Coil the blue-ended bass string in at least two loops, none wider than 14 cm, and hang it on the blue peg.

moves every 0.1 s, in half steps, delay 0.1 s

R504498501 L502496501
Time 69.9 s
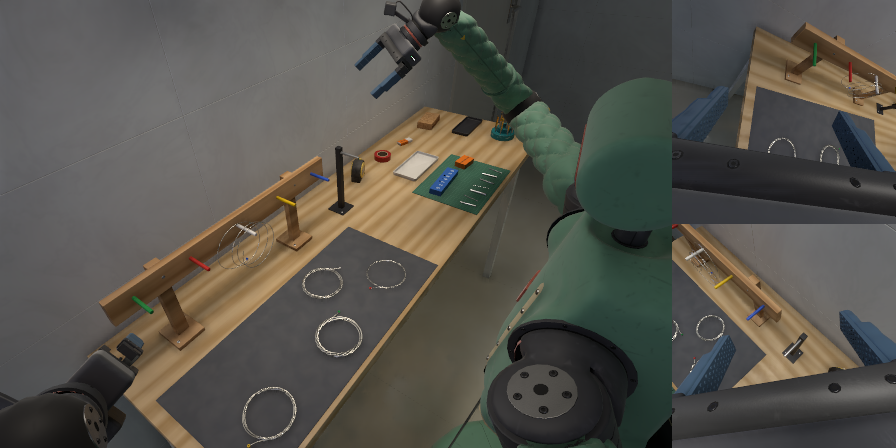C538 R516585494425566496474475593110e641630544 L423611318463565567563464569110e516606182

L502496500 B498499496
B492498485
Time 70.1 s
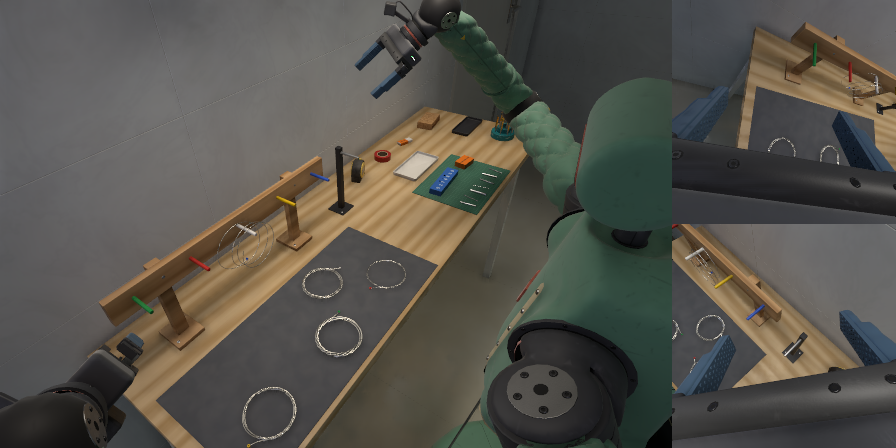C538 R516585494425566496474475593110e641630544 L423611318463565567563464569110e516606182

B485497470
B477496456
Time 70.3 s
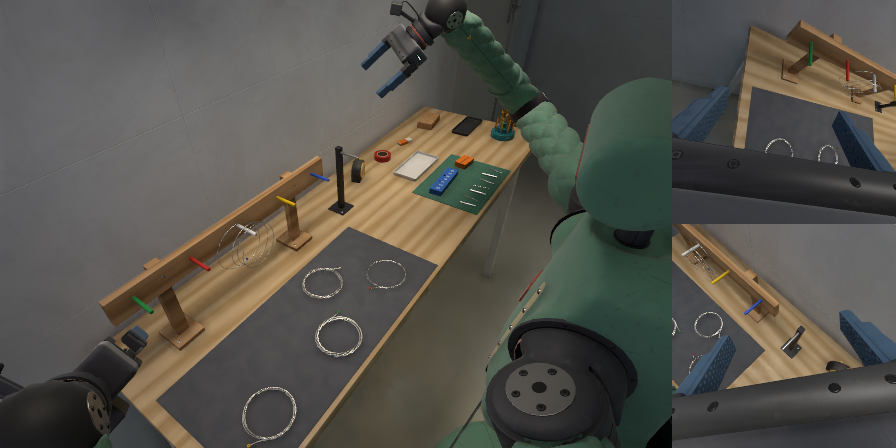C538 R522585496425566499476475594110e646630543 L424611323465565568565464567110e514606184

R508496500 B471494445
B466493436
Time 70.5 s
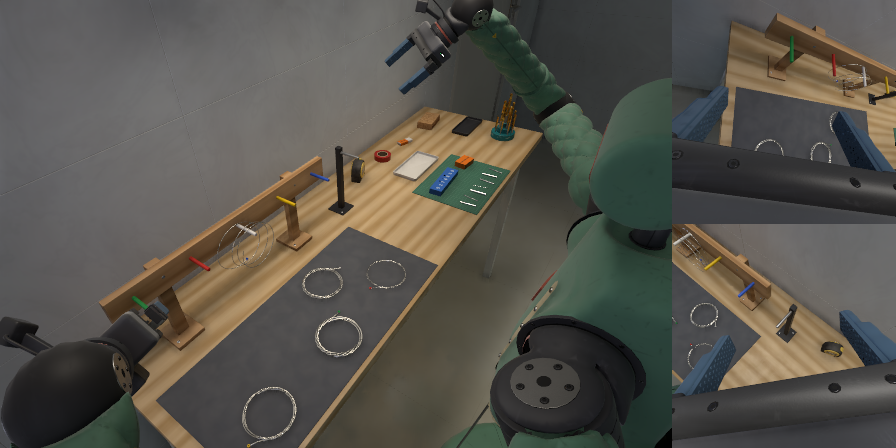C538 R539585500425566504483475595110e663630539 L428611335470565570569464562110e509606188

B463493430
B462493427
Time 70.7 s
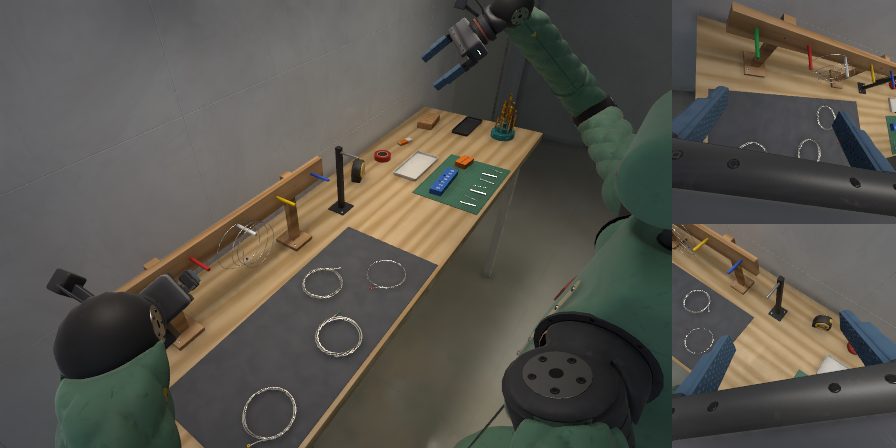C538 R562585504426566511493475597110e688630530 L435610350477565573575464555110e501606196

B462493427
B465493432
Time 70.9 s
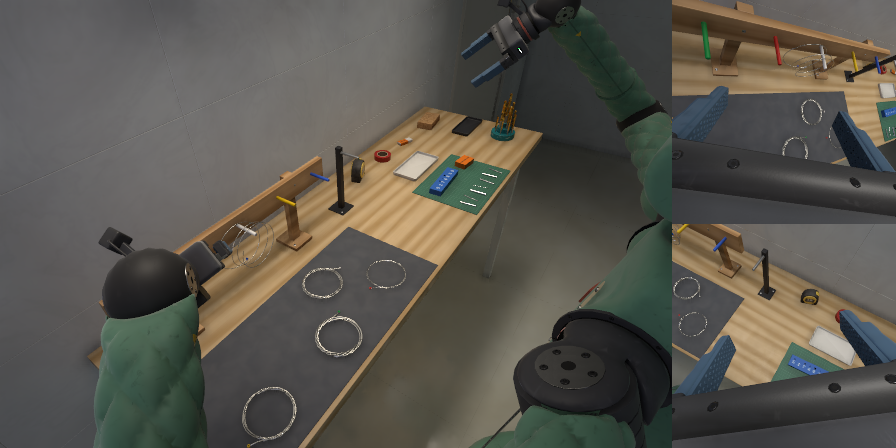C538 R587585505427566520504475597110e714630518 L444611367486565575581464546110e492606206

B470494441
B475495450
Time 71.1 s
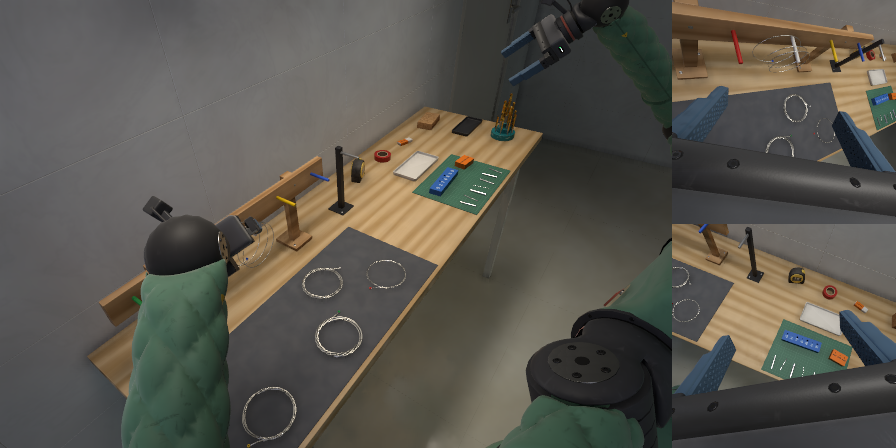C538 R609585504429566527513475596110e738630504 L453610380493565576585464539110e486606216

B482496464
B489497479
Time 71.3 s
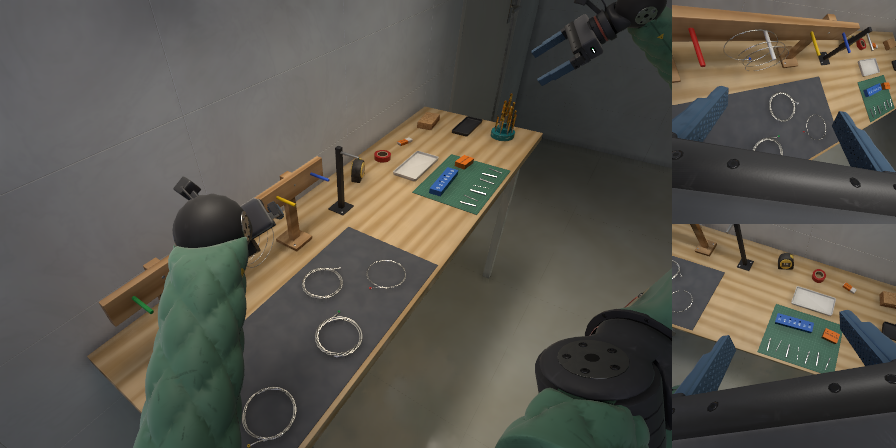C538 R625585502431566531519475595110e755630492 L461610389498565576587464533110e481606225

hold
hold
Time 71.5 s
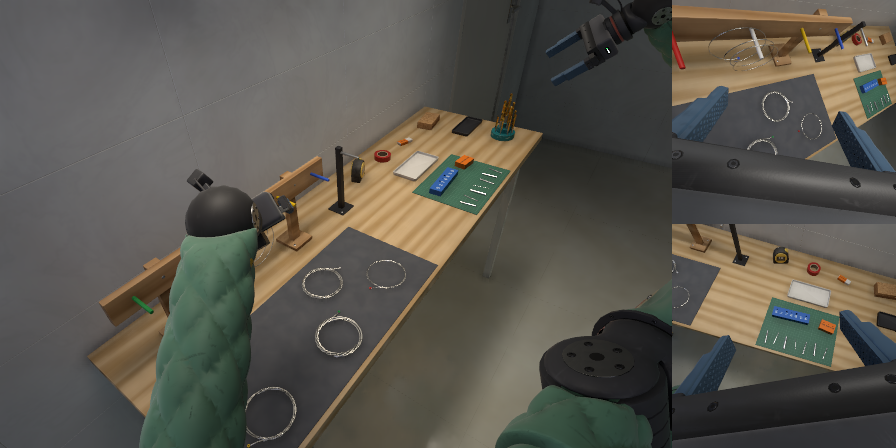C538 R630585502432566533522475594110e762630486 L463610392500565576588464531110e479606228

L501498498
hold
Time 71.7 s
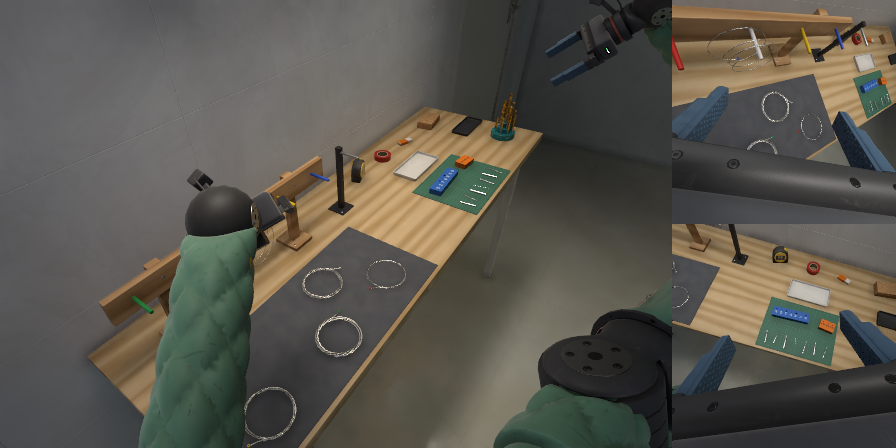C538 R629585502432566533522475594110e763630485 L463611392500565576588464531110e479606229

hold
hold
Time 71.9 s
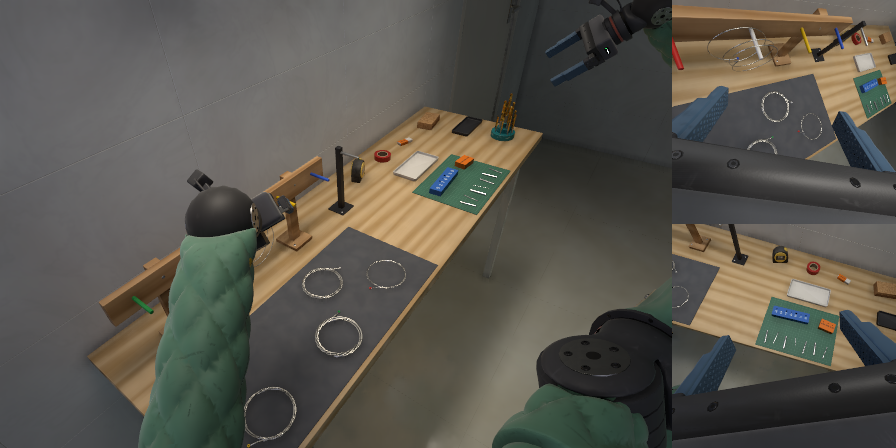C538 R629585502432566533522475594110e763630485 L463611392500565576588464531110e479606228

hold
hold
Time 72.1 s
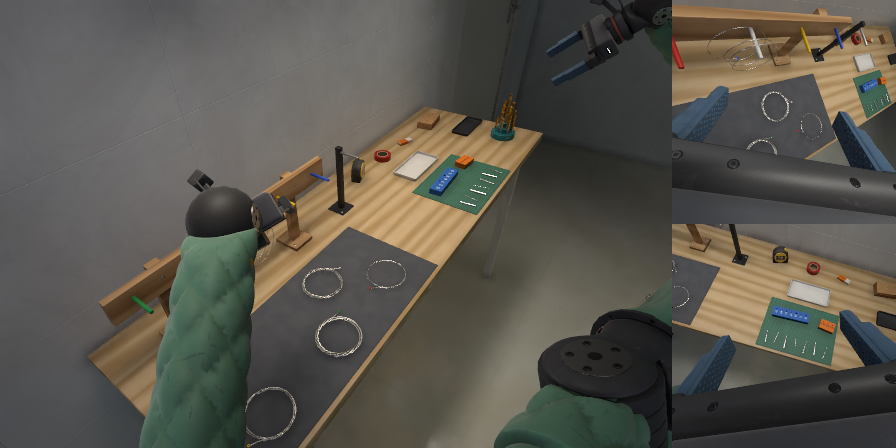C538 R630585501432566533522475594110e763630485 L463610391500565576588464531110e479606228

R502498500
hold
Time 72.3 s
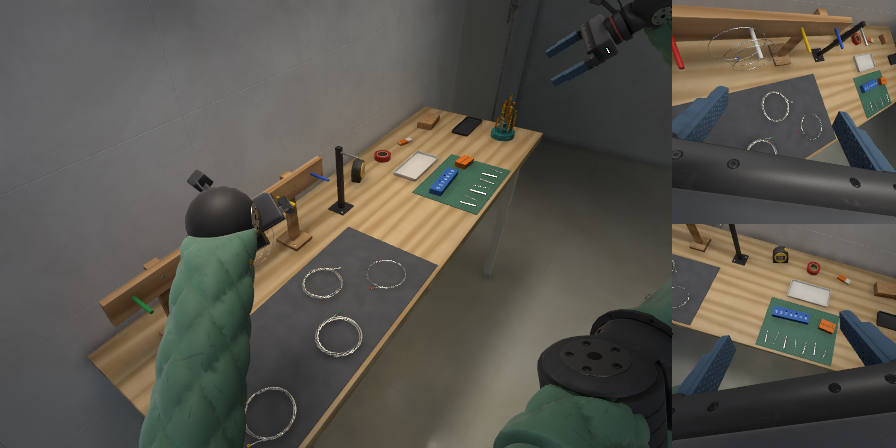C538 R629585502432566533521475594110e763630486 L463611392500565576588464531110e479606228

L503502503500498502460
L504514516499494504460
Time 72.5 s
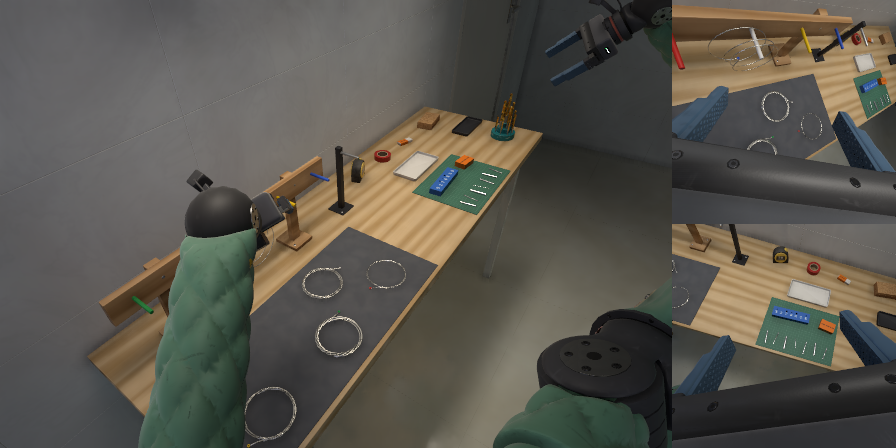C538 R629585501432566533521475594110e762630486 L463611392499565576588464531110e479606228

L503530530496486507460
L503548547492480510500
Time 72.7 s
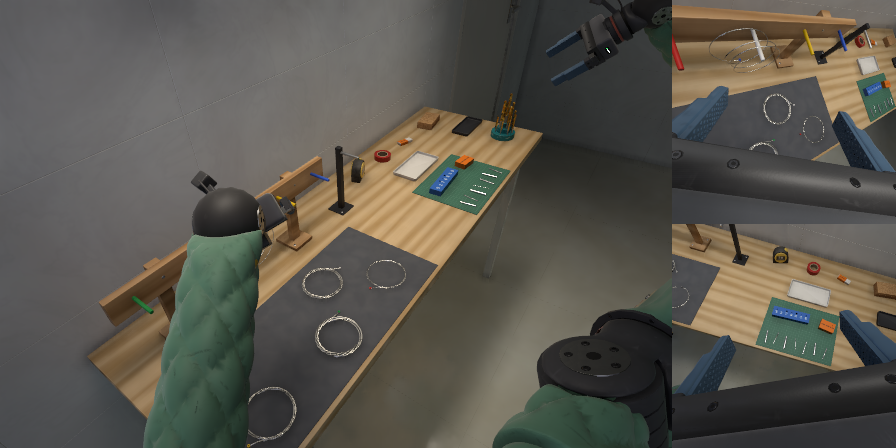C538 R629585501432566533522475594110e762630486 L463613394496565576588466534100e478606229

L504558557491476515465
L501564562492472517500
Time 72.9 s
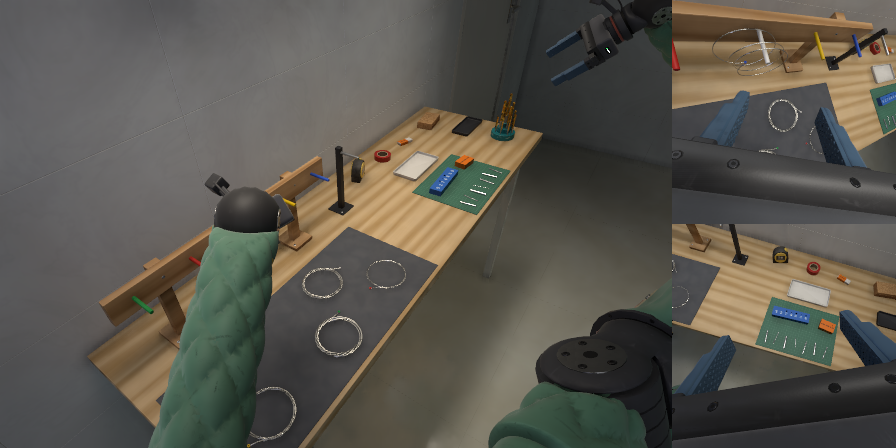C538 R629585502432566533522475594110e762630486 L463619400487567573586471542060e474606234

L502566564492470517500
L503564563494472516500
